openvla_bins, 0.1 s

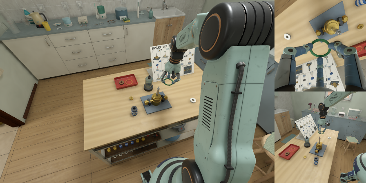R 207 -75 752, 1 62 78, -77 -50 40, 49, tips 0 -31 146, 29 17 146, -28 16 147. Base. Camera 1553, 0 -63 -77

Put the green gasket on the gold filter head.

115 133 123 128 123 123 61 128 128 128 128 128 128 128 128 128 128 128 128
